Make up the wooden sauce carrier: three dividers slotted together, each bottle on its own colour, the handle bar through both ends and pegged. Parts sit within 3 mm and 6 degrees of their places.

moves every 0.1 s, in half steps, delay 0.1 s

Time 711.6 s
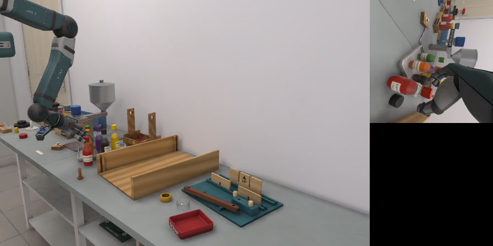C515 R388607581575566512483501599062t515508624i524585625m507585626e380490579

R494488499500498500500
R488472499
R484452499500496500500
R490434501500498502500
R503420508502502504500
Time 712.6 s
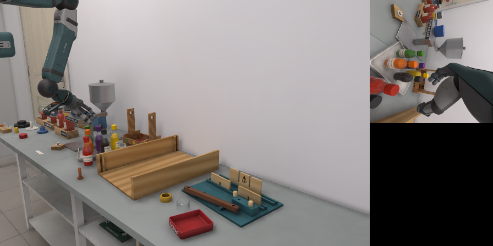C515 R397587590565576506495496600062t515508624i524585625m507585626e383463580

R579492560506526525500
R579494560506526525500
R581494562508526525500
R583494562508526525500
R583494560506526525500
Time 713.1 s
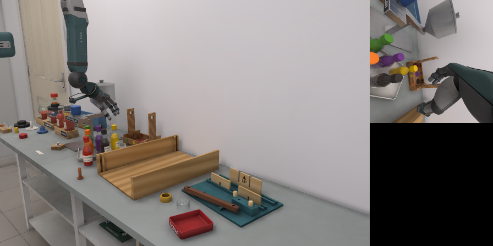C515 R418587606547588497521492598062t515508624i524585625m507585626e387453575

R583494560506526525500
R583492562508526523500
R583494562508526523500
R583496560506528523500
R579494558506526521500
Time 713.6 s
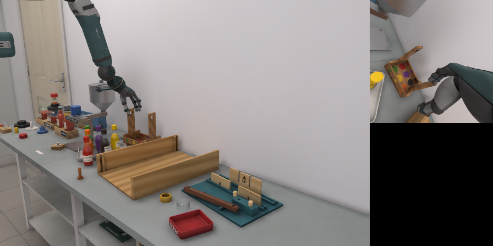C515 R439586622525597493545495589062t515508624i524585625m507585626e390454572

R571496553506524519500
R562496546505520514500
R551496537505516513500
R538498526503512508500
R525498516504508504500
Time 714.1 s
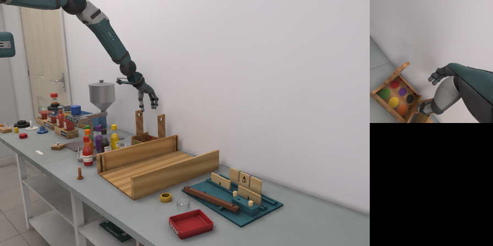C515 R455585635508599494562500579062t515508624i524585625m507585626e393466572

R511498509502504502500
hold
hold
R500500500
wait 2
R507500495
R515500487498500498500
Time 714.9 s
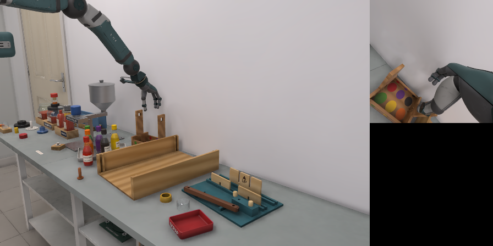C515 R457585636506600495564500577062t515508624i524585625m507585626e393470571

R530502477498500496500
R543504468496500496500
R550508462495500493500
R548514462495498493500
R532528475
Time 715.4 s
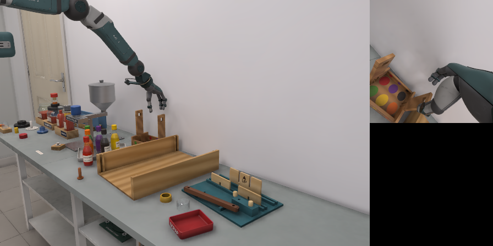C515 R466586630510599492564500577062t515508624i524585625m507585626e396473568

R513540489
R504544496
R502540498
R500530498
R500520498
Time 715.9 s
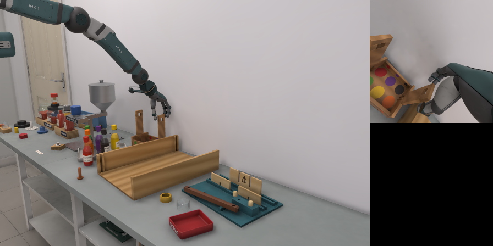C515 R470595627511599490564500577062t515508624i524585625m507585626e397485565

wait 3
R500500500500500500500
hold
hold
Rt500506500i500495500m500495500
hold
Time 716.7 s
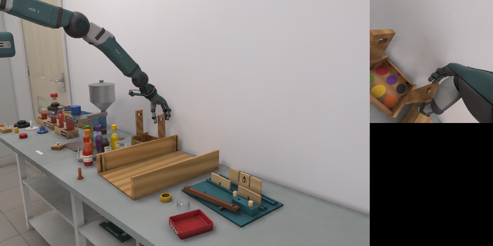C515 R470598627512599490564500577062t515508624i524585625m507585626e396488565

Ri500495500m500495500
Rt500504500i500495500m500495500
Rt500504500i500495500m500494500
Ri500495500
Rt500504500i500495500m500494500
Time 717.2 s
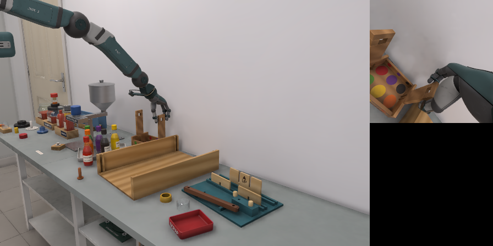C515 R470598627512599490564500577047t516515625i524577625m507577626e396488565

Rt500504500i500495500m500494500
Rt500504500i500495500m500494500
Rt500499500i500495500m500500499
Rt500504500i500499500m500498499
Rt500510498i499497499m500496498
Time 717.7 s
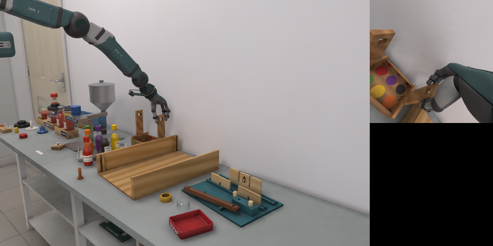C515 R470598627512599490564500577040t516516625i524571626m507572626e396488565

Ri499498499
hold
Rt500509499i500495499m500494499
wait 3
R498496500502502500500
R494494497502504502500
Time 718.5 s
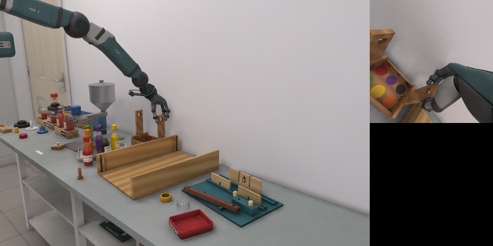C515 R470598627512599490564500577038t515518624i524571625m507571626e396488565

R490494495504508504500t501511498
R487496493505510507500i499496499
R487498493505512507500
R485498491505512507500t501511498i499495499m500494498
R487498491507512507500t501512498i499494499
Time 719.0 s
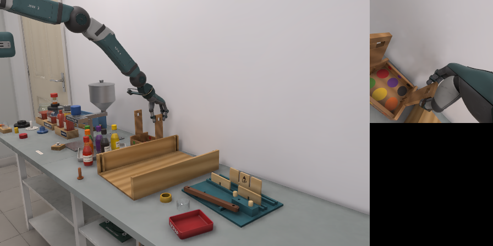C515 R467597625506600494570500572038t516518624i524571625m507571626e397483565

R485498491507512507500t501513498m500493498
R485498493507512507500
R485498493507512507500
R485500493507512507500
R485500493507512507500
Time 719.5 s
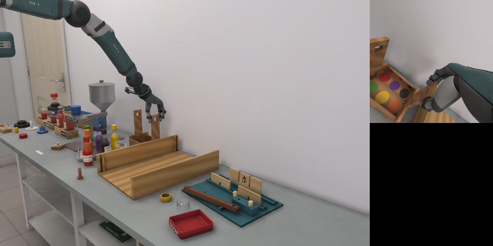C515 R463597623500600500578500563037t516519624i524571625m507571625e398478565

R485500493507512507500
R483498490508512505500
R483498492508510505500
R483498492508510505500
R483500492507512507500
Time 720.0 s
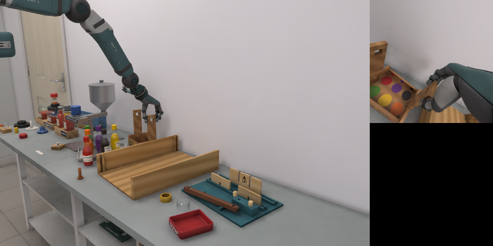C515 R458597621496600507584500554037t516519624i524571625m507571625e398474566

R484500495507512507500
R490502497
R494504497502504502500
hold
R498500500
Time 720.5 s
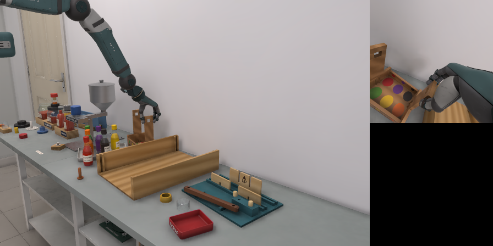C515 R456598620493599512588500548037t516518624i524571625m507571625e398472566

hold
hold
R500498502502500500500
hold
R498500502
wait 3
R500500500500500500500t501507499i499497499m500497499
Rt500501500i500501500m500499500
Rt500498500i500502500m500502500
Rt500496500i500504500m500504500
Rt500491500i500512500m500512500
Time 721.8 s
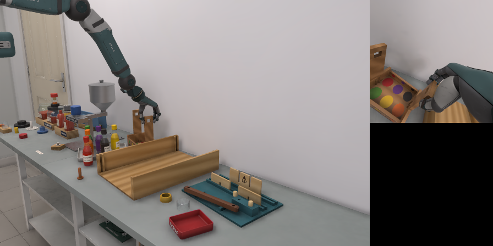C515 R456598620493599512588500548040t516517625i525572625m507572625e398472566

Rt500491500m500513500
Rt500496500i499507500m500508500
Rm500502500
hold
hold
hold
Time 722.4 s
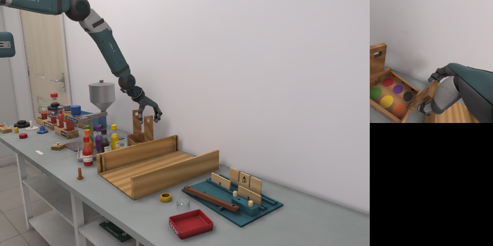C515 R456598620493599512588500548058t515510624i524583625m507583625e398472566

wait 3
R500494500
R500486500
R500472500
R498456500
R500446500
R500450500
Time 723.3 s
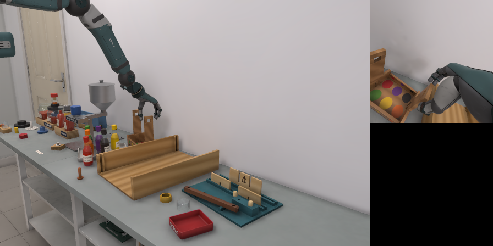C515 R455592620493599512588500548058t515510624i524583625m507583625e398467566

R500460500
R500472500
R500486500
hold
hold
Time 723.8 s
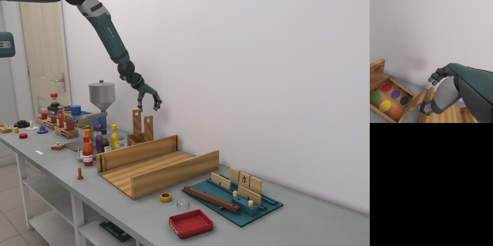C515 R456583620493599512588500548058t515510624i524583625m507583625e397458565

R501496490t500506500i500494500m500494500
R504492476500504500500t500512500i500488500m500488500
R508486457500506500500t500512500i500488500m500488500
R512480437500510500500t500511500i500489500m500489500
R516474417500512500500t500503500i500495500m500495500
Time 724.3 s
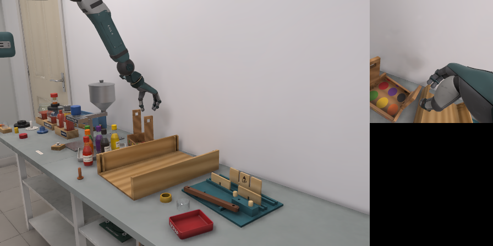C515 R457581614494599512589500545036t516521625i524572626m507572625e398455563

R519468403498516500500t499503500i500496500m500496500
R520466395498516500500t499500500i500499500m500499500
R520468393498518500500t500505499i500497499m500498499
R520468395498518500500t500503500i500499500m500499500
R522468396498518500500t500504499i500498499m500498499
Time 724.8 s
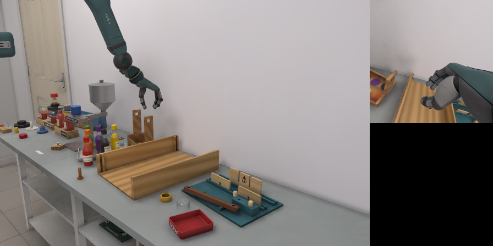C515 R462572588496599513595500531026t515525624i524566625m506567625e403443552

R522468396498518500500t500507498i500496499m500496499
R520468393498520500500t500500501i500501500m500501500
R520468393498520500500t500498501
R520468393498520502500
R520468393498520502500m500501501
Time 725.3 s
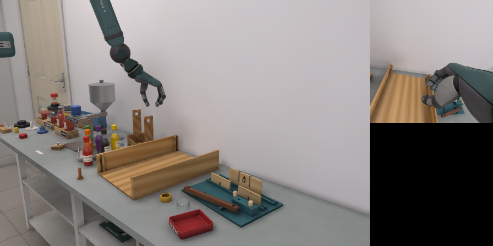C515 R467564561499599512599499515024t515527625i524566625m507567625e405433537

R520468393498520500500
R520468393498520500500
R520466393498520500500
R520468393498520500500
R520468393498520500500
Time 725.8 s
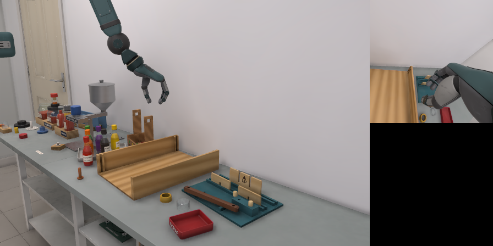C515 R472555534500599512600500496025t515527625i524567625m507567625e404425522

R520468393498520500500
R518468393498520500500
R518466391498520500500
R518466391498518500500
R520468393498518500500
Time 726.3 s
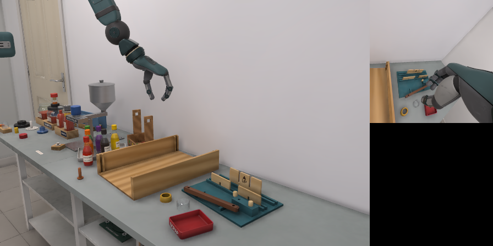C515 R478546506503599511598500478025t515527625i524567625m507567625e402420508

R520468393500518500500
R518468393500518502500
R518466393498516500500
R518468393498516500500
R518468393498516500500
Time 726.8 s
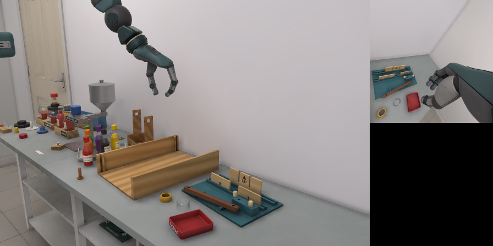C515 R483538479504599509593500463025t515527625i524567625m507567625e399418496

R518468393498516500500
R518466393498516500500
R518466395500514500500
R518468397498514500500
R515470403498512500500
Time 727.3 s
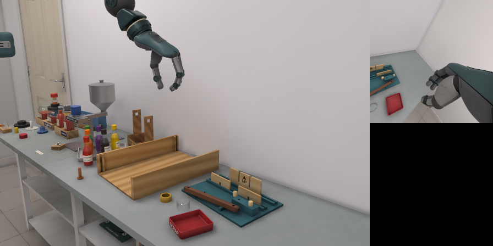C515 R489529452505600508587500450025t515527625i524567625m507567625e397420486

R514474411498510500500
R513478427500508500500
R507484442500508500500
R506486462
R502492476
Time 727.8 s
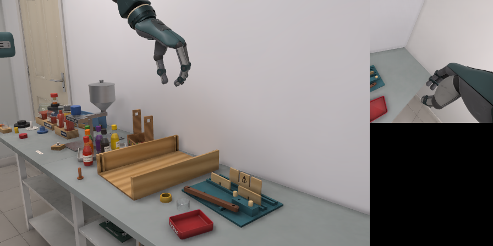C515 R492523432505600508582500443025t515527625i524567625m507567625e397426478

hold
hold
R500500500500500500500
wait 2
B500500504
B500500511
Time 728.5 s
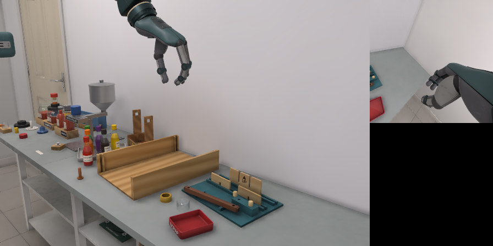C515 R493523430505600507582500443025t515527625i524567625m507567625e397427477

B500500520
R500498502 B500500528
B500500536
R500500502 B500500543
B500500550
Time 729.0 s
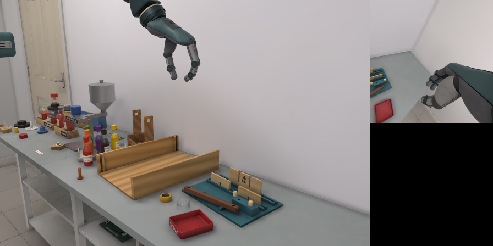C515 R498522447504600508587500451025t515527625i524567625m507567625e398427483

R500500502 B500500557
B500500563
B500500568
R500500502 B500500572
B500500576
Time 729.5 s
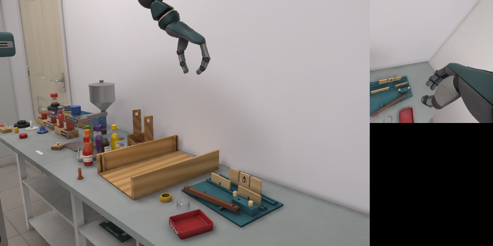C515 R506523488502600508596500472025t515527625i524567625m507567625e400427499

B500500580
B500500583
B500500584
B500500585
B500500585
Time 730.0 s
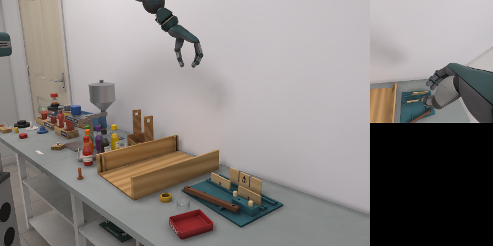C515 R501523543500600509600500501025t515527625i524567625m507567625e397427522

R500498502 B500500585
B500500583
B500500581
B500500578
B500500574
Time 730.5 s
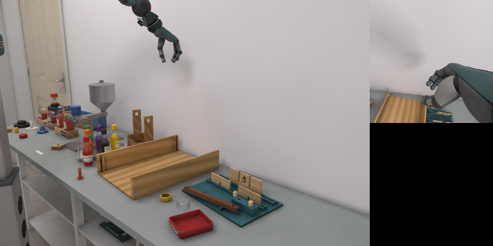C515 R480522595497600508595500531025t515527625i524567625m507567625e387427544

R500500500 B500500570
B500500564
B500500559
R500500498 B500500552
B500500546
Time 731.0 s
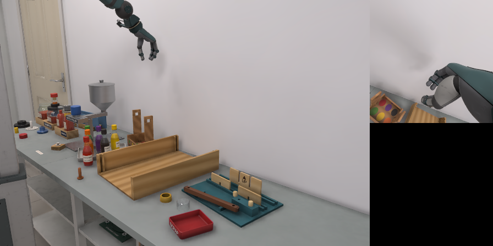C515 R453523630495600507585500553025t515527625i524567625m507567625e374427558

B500500538
R500500500 B500500530
B500500522
B500500514
R502500498 B500500507
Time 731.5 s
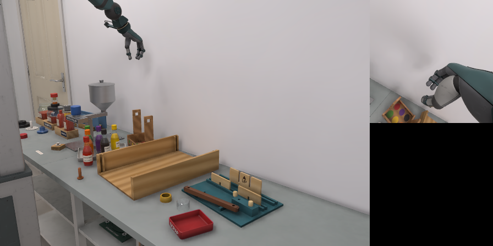C515 R437523644494600507578500563025t515527625i524567625m507567625e366427564

B497500501
B491500499
B484500499
B478500499
B471500500
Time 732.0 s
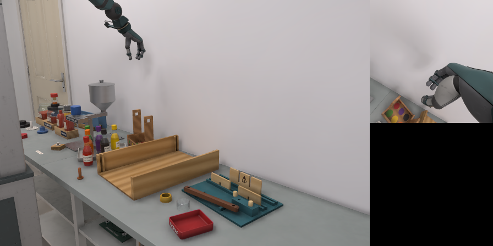C515 R439523641494600506577500563025t515527625i524567625m507567625e368427562

B464500500
B458500500
B453500499
B448500499
B443500499
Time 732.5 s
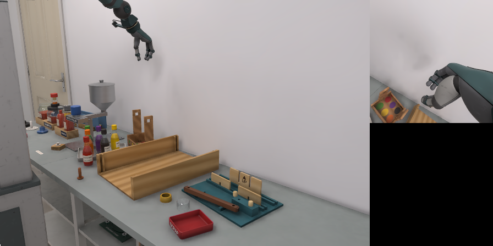C515 R452523624494600506578500563025t515527625i524567625m507567625e380427547

B438500499
B435500499
B432500499
B429500499
B427500500
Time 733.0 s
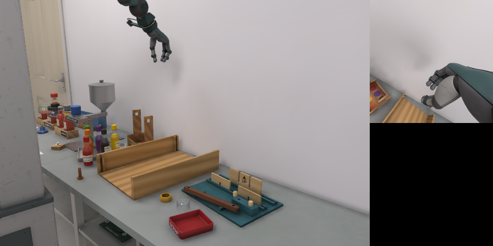C515 R474523597494600506578500563025t515527625i524567625m507567625e401427521

B426500500
B426500499
B426500499
B426500499
B427500499
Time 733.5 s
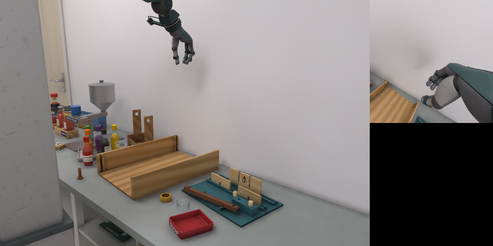C515 R499523566494600507578500563025t515527625i524567625m507567625e425427490

B429500499
B432500499
B435500499
B439500499
B443500500
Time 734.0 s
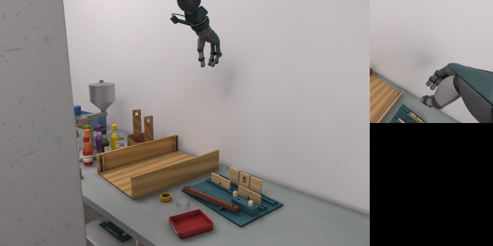C515 R522523537494600507578500562025t515527625i524567625m507567625e449427461

B448500500
B453500500
B459500499
B465500499
B471500500
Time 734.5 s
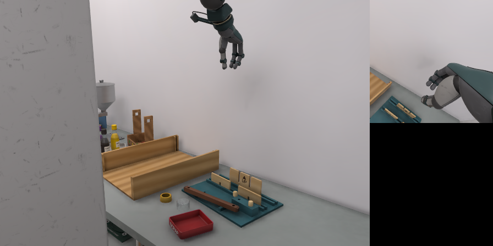C515 R538523517494600507578500562025t515527625i524567625m507567625e466427440

B478500500
B484500500
B491500500
hold
hold
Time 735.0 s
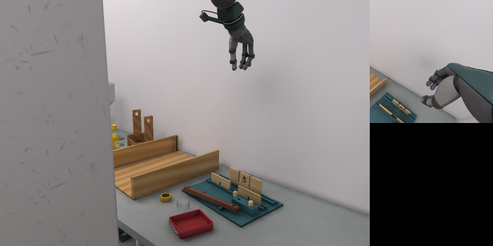C515 R544523510494600507578500562025t515527625i524567625m507567625e472427431

hold
hold
hold
hold
hold
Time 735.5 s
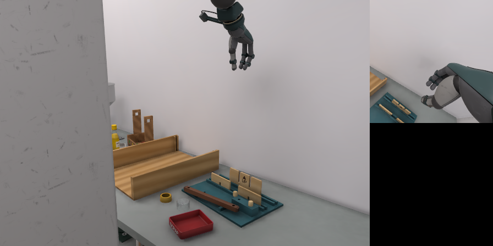C515 R544523510494600507578500562025t515527625i524567625m507567625e472427431

hold
R500502500
R500510500e500510500
R500518500e500518500
R500526500e500526500
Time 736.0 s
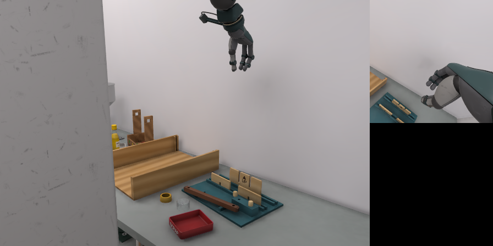C515 R544524510494600507578500562025t515527625i524567625m507567625e472427431

R500530500e500532500
R500538498e500538500
R500544500e500542500
R500550500e502546502
R500548500e500544502
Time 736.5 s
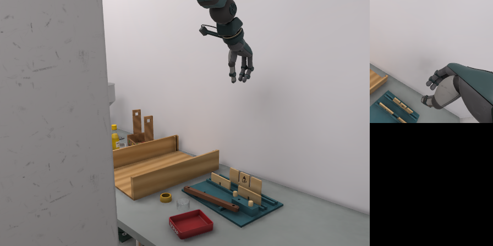C515 R544534510495600507578500562025t515527625i524567625m507567625e472437431

R500542500e500540500
R498538500e500538500
R498538500e500540500
R500542500e500542500
R500540500e500540500
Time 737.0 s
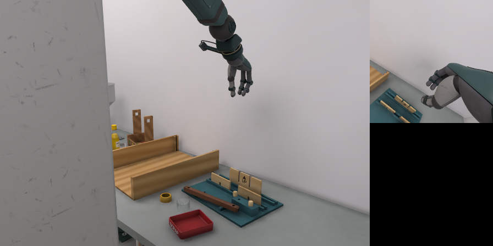C515 R544546510494600507578500562025t515527625i524567625m507567625e473448432

R500538500e500538500
R500536500e500538500
R500538500e500538500
R500538500e500538500
R500538500e500538500
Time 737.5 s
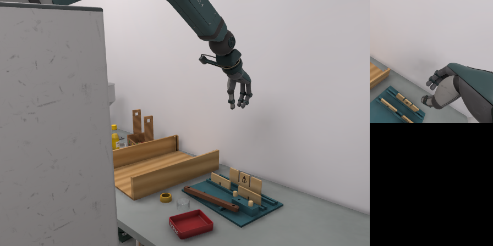C515 R544556510494600507578500562025t515527625i524567625m507567625e473458432

R500538498e500538500
R498536498e498536498
R500540500e500540500
R500538500e500540500
R500540500e500540500
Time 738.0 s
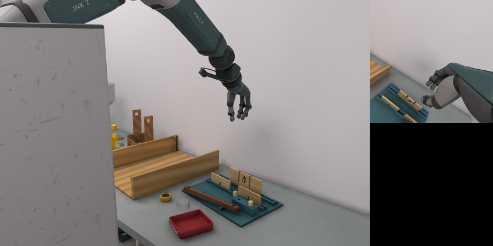C515 R544566510495600507578500562025t515527625i524567625m507567625e473468432

R500540500e500540500
R500540500e500540500
R500538500e500540500
R498538500e498540500
R498540500e500542500
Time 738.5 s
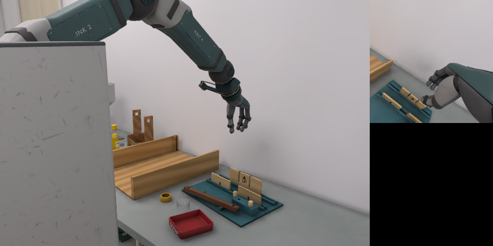C515 R544577510495600507578500562025t515527625i524567625m507567625e473479432

R500542500e500542500
R500544500e500542500
R500542500e500542500
R500540500e500542500
R500540500e500542500
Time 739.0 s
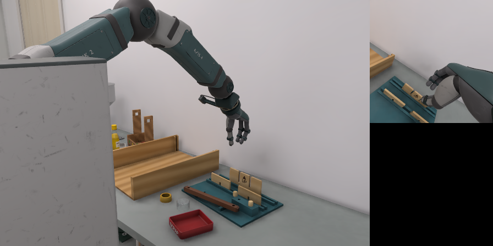C515 R544588510494600507578500562025t515527625i524567625m507567625e473490432

R500542500e500542500
R500542500e500542500
R500542500e500542500
R500540500e500542500
R500538500e500540500
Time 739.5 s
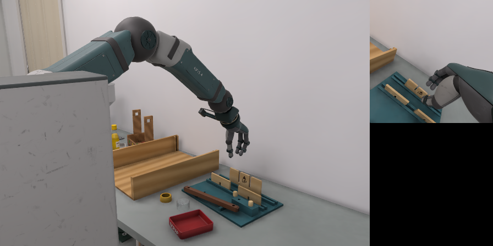C515 R544599510494600507578500562025t515527625i524567625m507567625e473501432

R500534500e498536498
R500528500e498534498
R500520500e498524498
R500512500e498514498
hold
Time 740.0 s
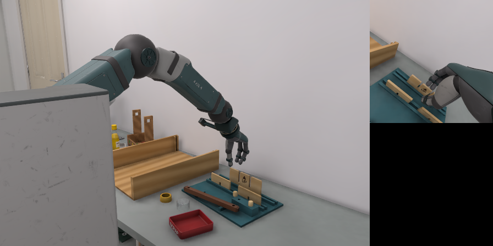C515 R544607510494600507578500562025t515527625i524567625m507567625e472511431

hold
hold
hold
R499506492
R498512482502502498500
R495524463506506497500
